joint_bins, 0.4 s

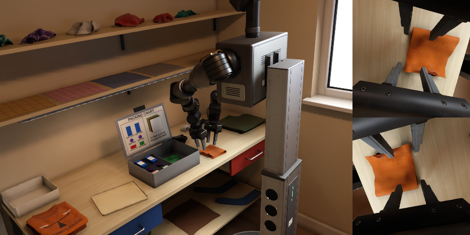R joints 37 31 -70 85 -61 -32 44, 417 -174 824, 1 23 -97, 98 -18 -3, 46. L joints 62 -14 -121 52 -47 -1 59, 433 -88 824, -7 -18 -98, -98 19 3, 46. Torso joints 939. Base. Camera -684 1385 1746, 62 -70 -36, -77 -64 -7

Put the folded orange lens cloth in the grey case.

124 123 125 111 142 131 112 106 116 120 121 99 135 138 116 107 128 128 128 128
